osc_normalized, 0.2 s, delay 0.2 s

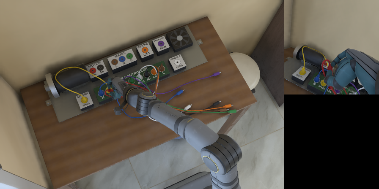R 587 188 170, 23 43 -87, 97 -8 22, 3, tips 14 27 90, 15 48 92, 6 37 53. Base. Camera 90 265 1424, 32 -13 -94, -41 -91 -1

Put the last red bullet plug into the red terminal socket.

[0.274, 0.032, -0.020, 0.158, 0.031, -0.077, 1.00, 0.002, 0.008, 0.002, 0.000, 0.000, 0.000, 0.000, 0.000, 0.000, 0.000, 0.000, 0.000]
